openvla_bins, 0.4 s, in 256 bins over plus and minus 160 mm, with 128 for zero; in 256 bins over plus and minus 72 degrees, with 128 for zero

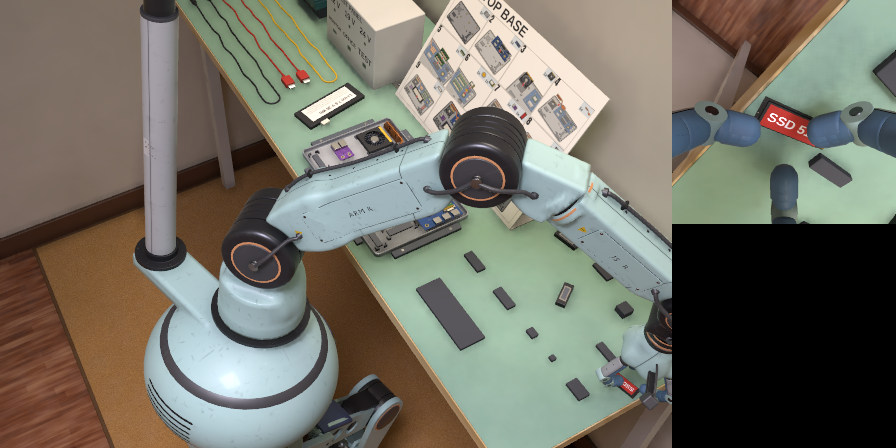R 470 249 1312, -3 58 82, -66 -62 42, 32, tips 0 -24 133, 20 12 132, -21 12 132. Base. Camera 1199, 0 -63 -78

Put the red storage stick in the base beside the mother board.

130 133 130 123 129 125 60 128 128 128 128 128 128 128 128 128 128 128 128
